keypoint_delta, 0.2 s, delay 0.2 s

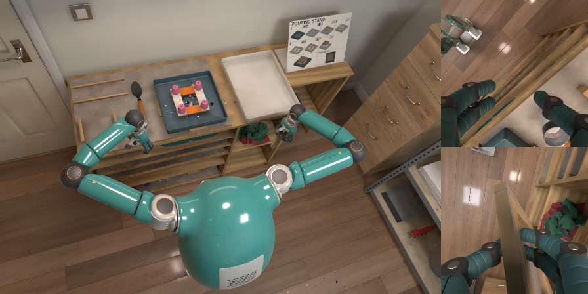R 492 1371 787, 0 100 1, -55 -1 83, 8, tips 0 -13 144, 12 13 145, -12 11 145. L -197 1310 657, 0 100 0, -87 0 50, 46, tips 0 32 146, 12 -31 147, -12 -31 146. Base. Camera 1476, 11 88 46, 99 -13 0

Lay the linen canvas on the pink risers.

R396423508515496548518494529t500519491i500483493m500487494 L500500500496500502504500498t500500500i500500500m500500500 B500500500
